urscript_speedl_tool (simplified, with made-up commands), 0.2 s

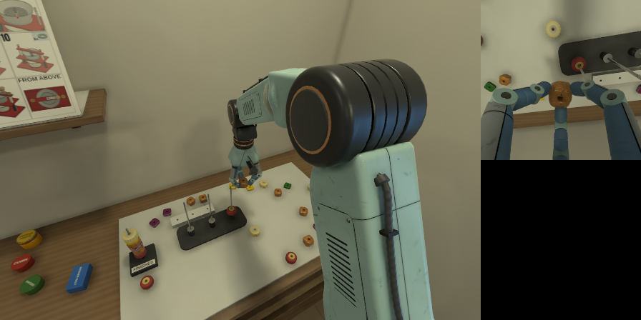R 10 484 509, 0 100 1, -98 0 22, 29, tips 0 -23 147, 19 11 147, -20 11 146. Base. Camera 695, 0 61 79, 100 0 0

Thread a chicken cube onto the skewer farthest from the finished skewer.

speedl(in_tool([0.058, 0.107, -0.164, -0.03, 0.04, -0.42]), a=5)
rq_move(230)
set_thumb([0.000, -0.005, 0.001])
set_index([0.010, 0.007, 0.004])
set_middle([-0.009, 0.003, 0.004])
set_base([0.000, 0.000, 0.00])
